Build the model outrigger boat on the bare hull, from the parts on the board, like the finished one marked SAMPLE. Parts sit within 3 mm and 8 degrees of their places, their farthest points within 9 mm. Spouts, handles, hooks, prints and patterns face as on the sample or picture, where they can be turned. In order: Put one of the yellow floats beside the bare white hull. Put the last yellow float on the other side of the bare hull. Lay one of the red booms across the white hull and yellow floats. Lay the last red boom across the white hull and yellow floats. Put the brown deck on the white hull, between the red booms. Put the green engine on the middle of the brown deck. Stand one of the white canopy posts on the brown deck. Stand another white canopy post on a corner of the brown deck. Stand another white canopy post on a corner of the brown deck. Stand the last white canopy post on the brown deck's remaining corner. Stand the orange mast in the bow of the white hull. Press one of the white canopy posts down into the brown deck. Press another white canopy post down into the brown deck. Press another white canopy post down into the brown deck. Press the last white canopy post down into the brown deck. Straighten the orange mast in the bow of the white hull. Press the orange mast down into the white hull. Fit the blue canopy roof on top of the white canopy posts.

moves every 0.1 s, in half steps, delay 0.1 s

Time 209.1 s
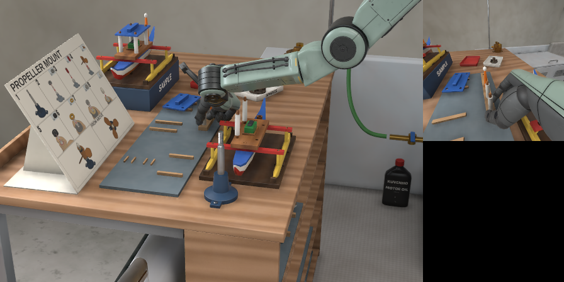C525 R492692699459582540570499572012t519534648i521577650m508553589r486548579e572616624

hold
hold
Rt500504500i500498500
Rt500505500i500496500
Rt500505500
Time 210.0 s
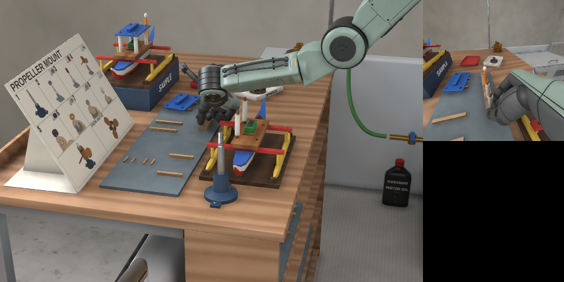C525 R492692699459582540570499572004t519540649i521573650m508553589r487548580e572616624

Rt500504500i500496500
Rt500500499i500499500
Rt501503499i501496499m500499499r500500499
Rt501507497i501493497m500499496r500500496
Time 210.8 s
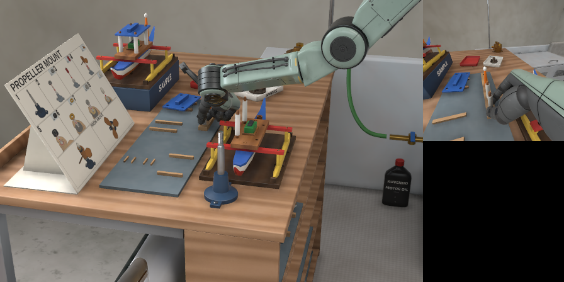C525 R492692698459582540570499572000t520543648i522569650m508552585r487548575e572616624

Ri501492498m500500496r500501497
hold
Rm500500496r500501497
hold
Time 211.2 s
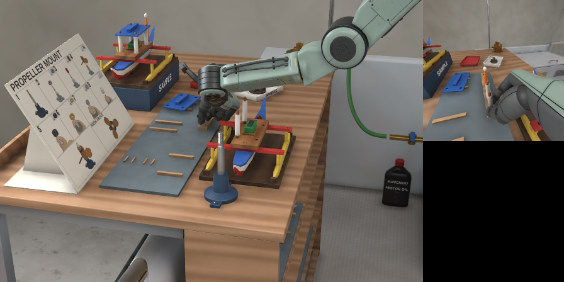C525 R492692698459582540570499572000t520543648i522569650m508553580r487549572e572616624

Rm500501497r500501497
hold
hold
R500478500t501511496i502490496m500501499r500501499
R500452500i502489496
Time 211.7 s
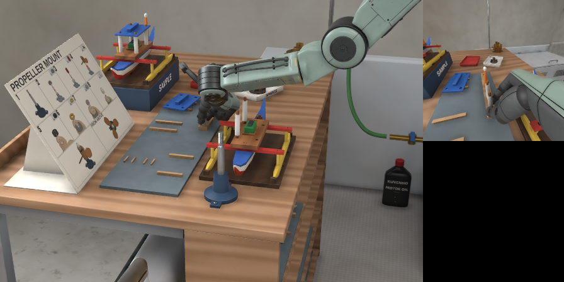C525 R492692698459582540570499572000t520543648i522569650m508554577r486550568e572616624

R500432500t501513496i502488496
R502420500
R507418493
R511418482500498500500
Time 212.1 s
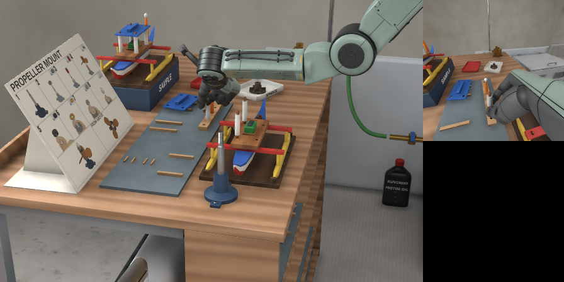C525 R493678698459582540570500572000t519543648i522569650m508554576r486551568e577620623

R521430461500496500500
R534440443500496500500
R543456427502494500500
R550468418502492500500
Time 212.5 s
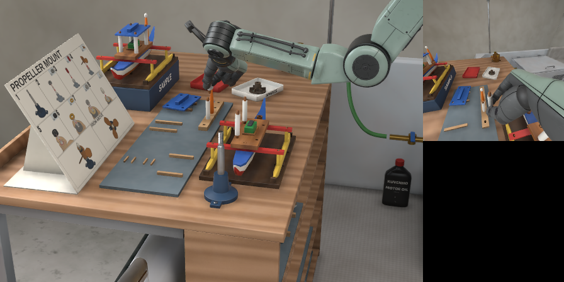C525 R497662690458582539568500573000t519544648i522569650m508554576r486551568e585625618

R553476411500492500500
R553478411500492500500
R555480411500492500500
R555480411500492500500
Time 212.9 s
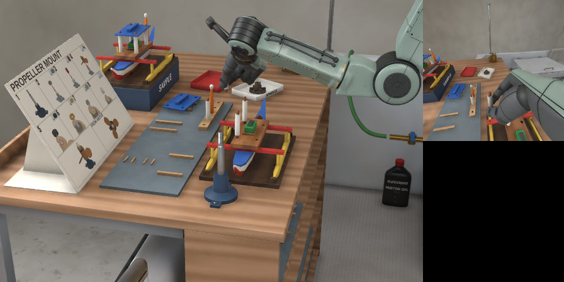C525 R509655671455582537563500577000t519544648i522569650m508554576r486551568e599632609

R553480411500492498500
R553486411500492498500
R546516420500494500500
R539552434500496500500
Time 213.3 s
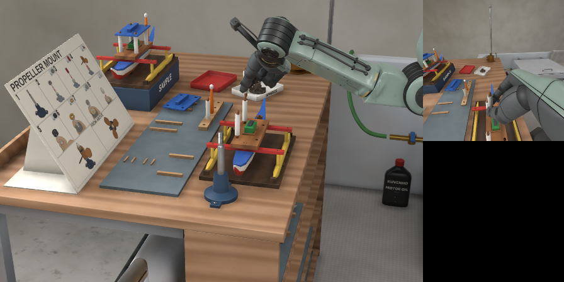C525 R521651652453582534558500581000t519544648i522569650m508554576r486551568e613636604

R523576461500496498500
R508586486
R500572498
R500548500498500500500
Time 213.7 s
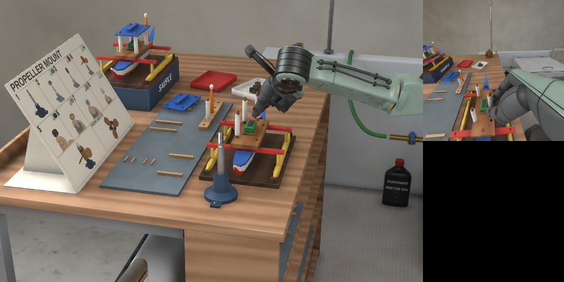C525 R526665642453582533556499583000t519544648i522569650m508554576r486551568e623637603

R500528498
R502514498
hold
hold
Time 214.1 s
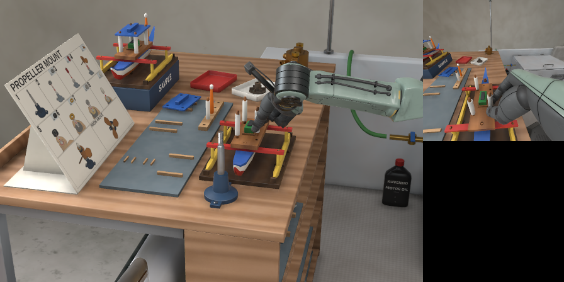C525 R526673642453582533557500582000t519544648i522569650m508554576r486551568e624637603

hold
hold
hold
R500506498503500504500
R500512498505500507500
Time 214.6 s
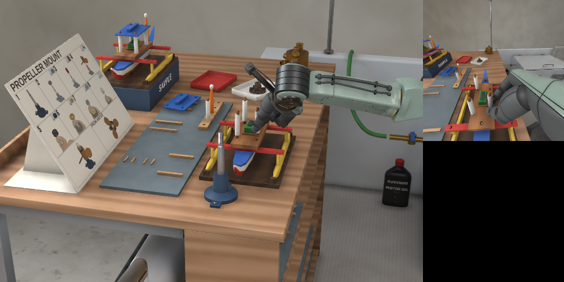C525 R526673642452582533557500583000t519544648i522569650m508554576r486551568e624637603

R500510498
R500506500
R500504500
R500504500
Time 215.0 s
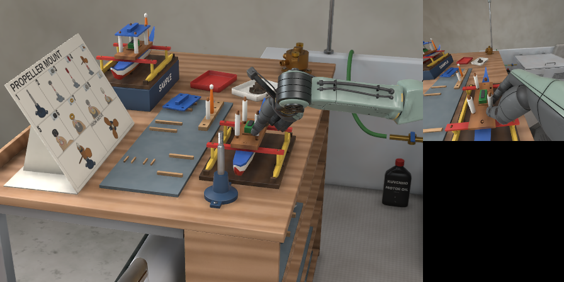C525 R526675642450580534556500583000t519544648i522569650m508554576r486551568e625637603

R500506500
R500506500
hold
hold
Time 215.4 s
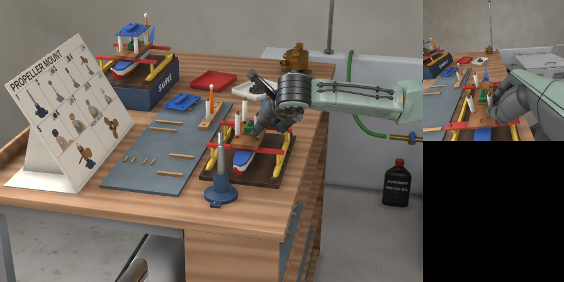C525 R526676642450580534556500583000t519544648i522569650m508554576r486551568e625637603

R500502500t503512496
hold
hold
Rt501506498i501494498
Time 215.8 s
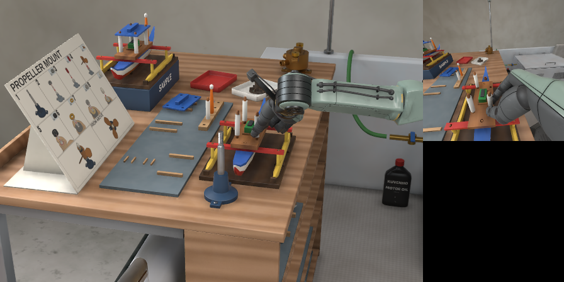C525 R526676642450580534556500583000t520544648i522569650m508554576r486551568e625637603

Rt499500500i500499500
Ri500501500
Rt500499500
Ri500501500
Rt500499500i500501500
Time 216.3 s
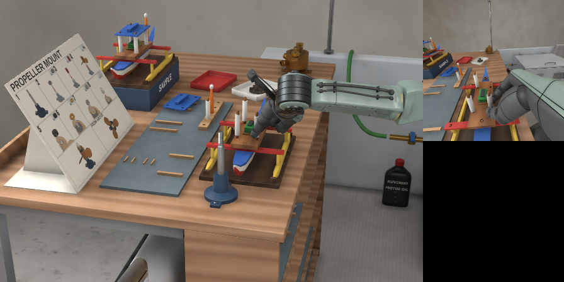C525 R526676642450580534556500583001t520542648i522571650m508554576r486551568e625637603

Rt500495500i499505500m500500501r500500501
Rt500491500i499509500m500501504r500498506
Rt500489500i498511500m500498508r500499506
Rt500492500m500496507r500499507
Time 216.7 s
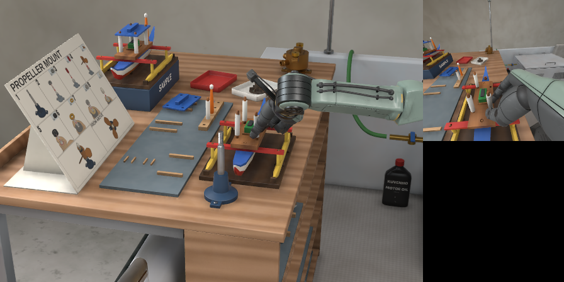C525 R526676642450580534556500583009t520537648i521576650m508555577r487551569e625637603

Rt500495500m499499507r500499506
Ri500501500m499500506r500499505
Rm500501504r500499503
hold
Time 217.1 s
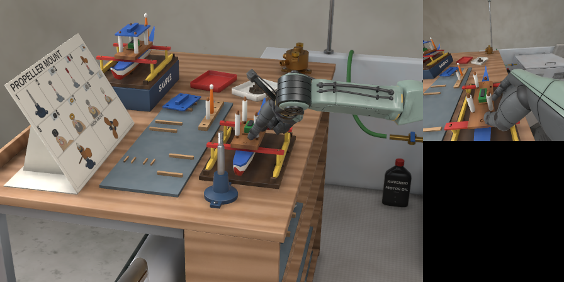C525 R526676642450580534556500583020t520529648i520584650m508552587r487549578e625637603

R502488500m500500501
R506466497
R509440494
R511416494
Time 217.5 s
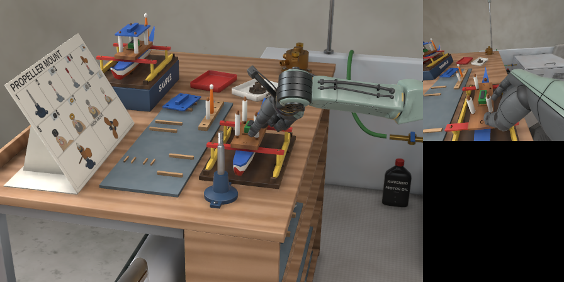C525 R526673641450580534556500583020t520529648i520584650m508552589r487548579e626637603

R504410511
R489424541500504500500
R474456570502508502500
R461492589502508502500
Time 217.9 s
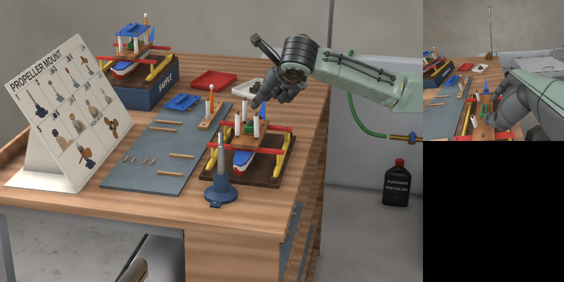C525 R527655645451580534557500582020t520529648i520584650m508552589r487548579e622637603

R457518595502508502500
R455528598502508502500
R457528597503508504500
R457528595503508504500
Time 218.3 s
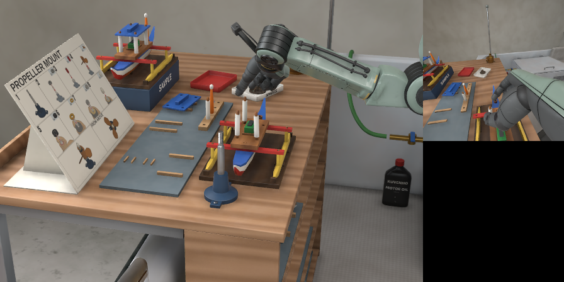C525 R518656665452579538562500578020t520529648i520584650m508552589r487548579e612635606

R457530595502508502500
R455530596502508502500
R456534594502508502500
R458544591502506502500
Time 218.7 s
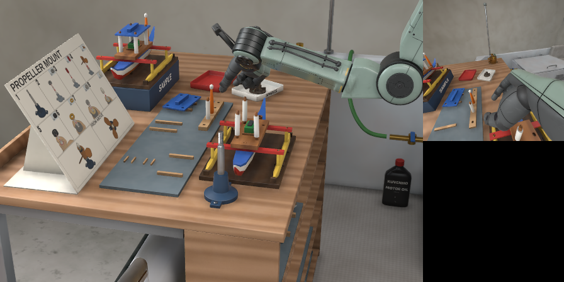C525 R508663687453578542567500575020t520529648i520584650m508552589r487548579e599632613

R465560574500506502500
R474578547500504502500
R486576525
R494560509
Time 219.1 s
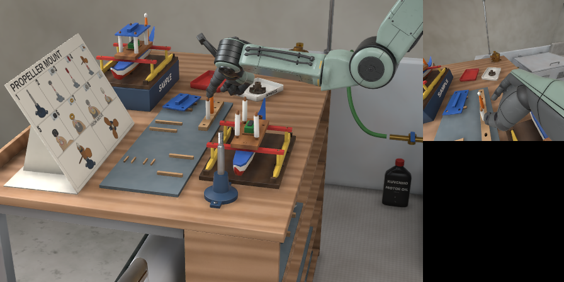C525 R500675703455577545570500572020t520529648i520584650m508552589r487548579e587625621

R496538501
R498522500
R498510500
hold
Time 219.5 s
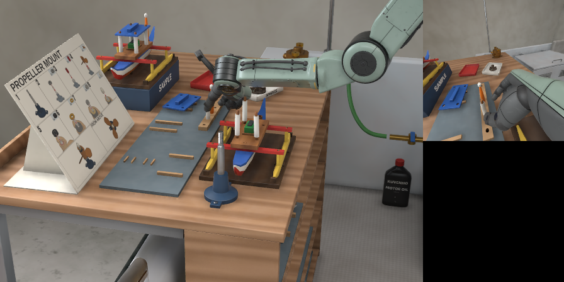C525 R499685705454577545570500572020t520529648i520584650m508552589r487548579e584624623

hold
hold
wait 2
R497510505t500503500i500496500
R490520510t500504500i500494500
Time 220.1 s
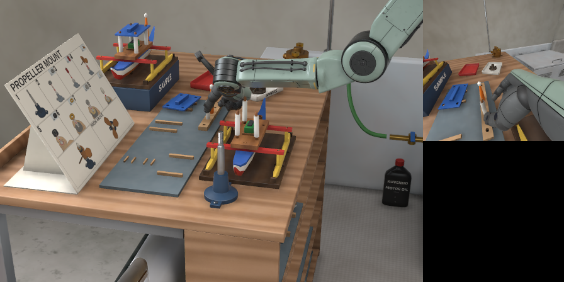C525 R499685705454577545570500572020t520529648i520584650m508552589r487548579e584623623

R486526513t500504500
R486526515t500504500
R490520512t500501500i501497499
R491512508t500504499i501493498m500500498r500500499
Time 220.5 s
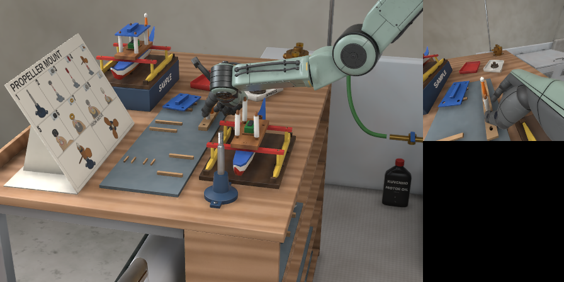C525 R497690707454577545570500572013t520533648i520578650m508552589r487548579e578620626

R495508505t500501500i500499500m500501500r500500501
Rt500501500i500499500r500500501
Rt500504499i500497499m500500498r500500498
R500500500t500499500i500502500m500500501r500501500
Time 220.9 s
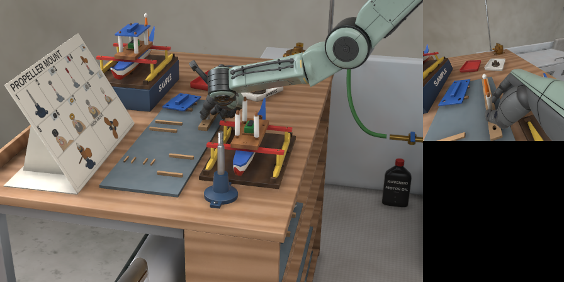C525 R495692709454577545570500572009t520535648i521575649m508553589r487548580e575617628

Rt499499501r500500501
Ri499504501
hold
Rt500504500i500497501
Rt500507500
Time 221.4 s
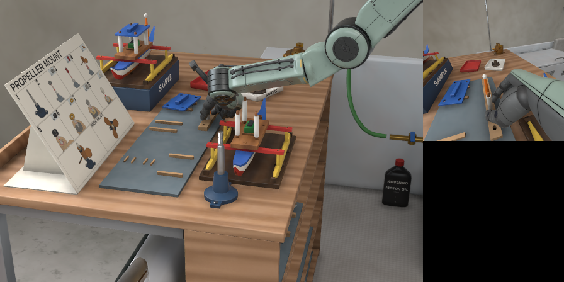C525 R495693709454577545570500572011t519535649i521577650m508553590r487548580e575617628

Ri500495500
Rt500505500i501494500
Rt500505500i501494500
Rt500505500i501494500
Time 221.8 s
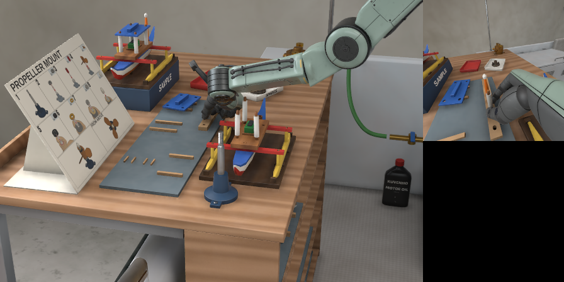C525 R495693709454577545570500572002t519542649i521572650m508553590r487548580e575617628

Rt500503499i500497499r500500499
R500500500t501507497i501493497m500500498r500500497
Rt501510496i501490496m500499496r500500496
Rr500500496
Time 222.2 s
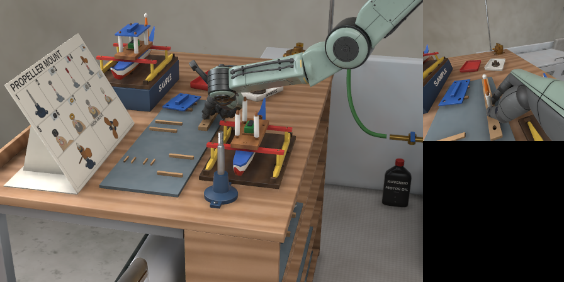C525 R495693709454577545570500572000t519543649i521570650m508553589r487548579e575617628

Rt501511497m500500496r500500496
R500498500m500500496r500500497
Rt501510497m500500496r500500497
Rm500500496r500501497
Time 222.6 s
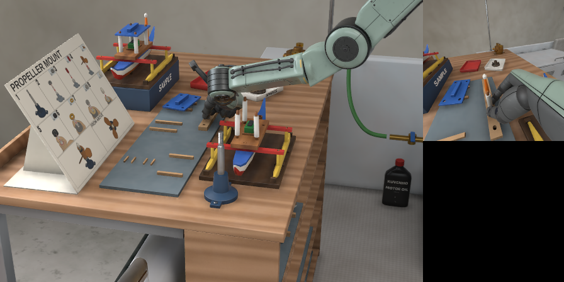C525 R495692709454577545570500572000t519543649i522569650m508552584r487548574e575617628

hold
Rm500500496r500501497
hold
Rm500501497r500501497
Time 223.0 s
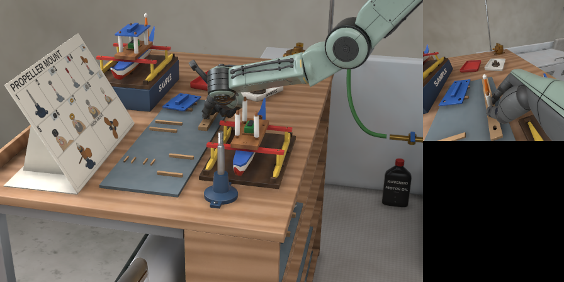C525 R495692709454577545570500572000t519543649i522569650m508552579r487550570e575617628

hold
hold
R500478500t502513496i502488496m500501499r500501500
R502456498500498500500
R509454492500490500500
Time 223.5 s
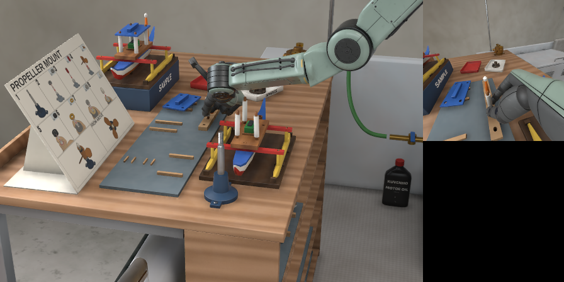C525 R495689709454577545570500572000t519543649i522569650m508554576r487551568e576618627

R516460487500484500500
R519462484500482502500
R521462480500478502500
R522462478500472500500
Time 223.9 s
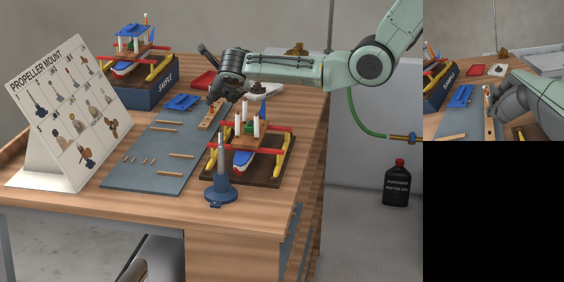C525 R498681706450577540562500578000t519543649i522569650m508554576r487551568e588626623

R526460475500468500500
R529454472500466502500
R531452470502464502500
R531452470502464500500
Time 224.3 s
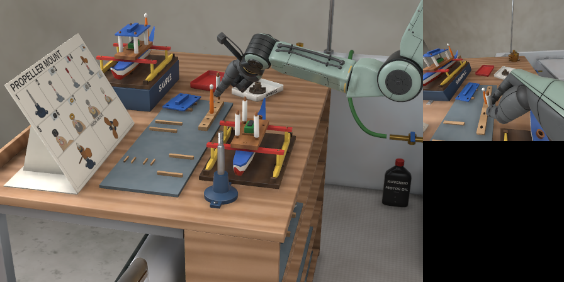C525 R504670699441577525539501592000t519543649i522569650m508554576r487551568e604633617

R531452470500464500500
R529450470498464500500
R529450470500462500500
R529452470500462502500
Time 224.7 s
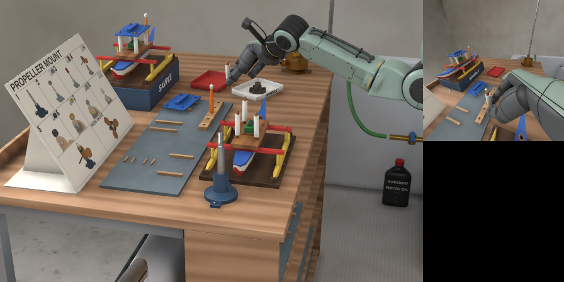C525 R511659691437577508512500599000t519543649i522569650m508554576r487551568e617636612

R529452470500464502500
R527452471500464500500
R527452471500462500500
R527452471498462500500
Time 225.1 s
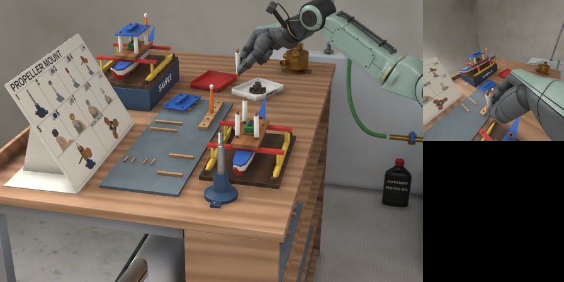C525 R516649685436577492488500599000t519543649i522569650m508554576r487551568e624637609

R527452471498464498500
R527452471500464498500
R527452471500462500500
R527452471498462500500
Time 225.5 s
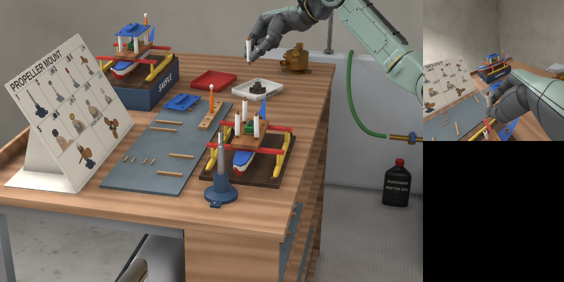C525 R523638677441577475461500592000t519543649i522569650m508554576r487551568e625637610

R525452473498464498500
R524456473498466498500
R520462476498470498500
R515472483498476498500
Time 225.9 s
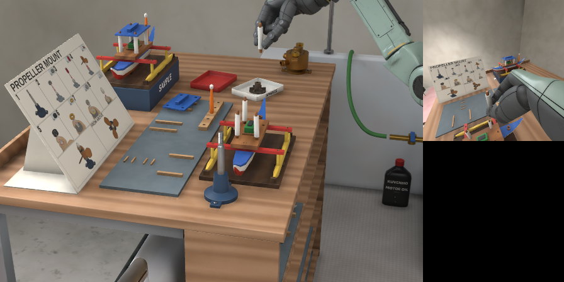C525 R529627669451577459436500577000t519543649i522569650m508554576r487551568e622636615

R510482490498484498500
hold
hold
hold
